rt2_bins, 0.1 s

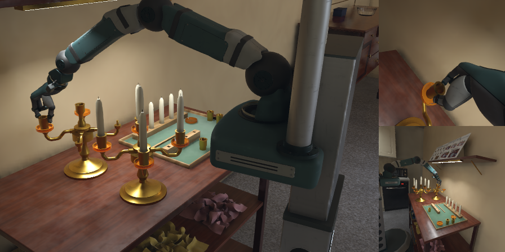R 801 31 967, 0 0 -100, 100 3 0, 11, tips 13 30 123, 16 65 125, 7 45 62. Base. Camera -178 981 1503, 38 -83 -40, -90 -43 2

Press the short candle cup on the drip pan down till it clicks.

0 129 127 128 128 128 127 255 128 124 130 127 132 131 128 128 128 128 128 128
